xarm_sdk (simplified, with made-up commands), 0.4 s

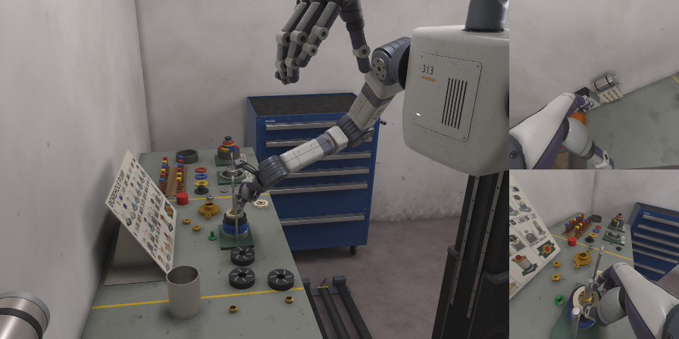R 392 -540 918, 42 -12 -90, -27 -96 0, 17, tips 15 24 124, 15 69 126, 6 44 73, -10 40 66, -21 39 59. L 531 191 1496, 0 0 -100, -100 0 0, 96, tips 15 12 123, 21 -106 124, 4 -106 125, -13 -107 122, -28 -104 102. Base. Camera 823 665 1589, -35 -85 -39, -92 38 -1
right.set_servo_cartesian([391.9, -539.7, 918.2, 179.8, -26.2, -15.7])
right.set_gripper_position(151)
right.move_thumb(15.3, 24.4, 124.3)
right.move_index(15.5, 68.9, 125.7)
right.move_middle(6.4, 44.0, 73.5)
right.move_ring(-9.7, 40.0, 65.6)
right.move_little(-21.1, 39.4, 59.3)
left.set_servo_cartesian([531.3, 190.8, 1496.0, 179.9, -0.1, -89.9])
left.set_gripper_position(850)
left.move_thumb(15.1, 12.0, 123.1)
left.move_index(21.1, -105.6, 124.2)
left.move_middle(4.0, -106.2, 125.3)
left.move_ring(-12.5, -106.9, 121.5)
left.move_little(-28.1, -104.4, 102.2)
base.move(0.0, 0.0, 0.0)

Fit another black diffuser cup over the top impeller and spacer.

right.set_servo_cartesian([352.2, -506.9, 943.9, 179.8, -26.2, -10.9])
right.set_gripper_position(150)
right.move_thumb(15.5, 24.5, 124.4)
right.move_index(15.2, 68.2, 125.8)
right.move_middle(6.4, 43.2, 74.1)
right.move_ring(-9.7, 39.9, 65.4)
right.move_little(-21.1, 39.3, 58.8)
left.set_servo_cartesian([530.5, 190.9, 1496.2, 180.0, -0.1, -89.9])
base.move(0.0, -0.1, 0.0)
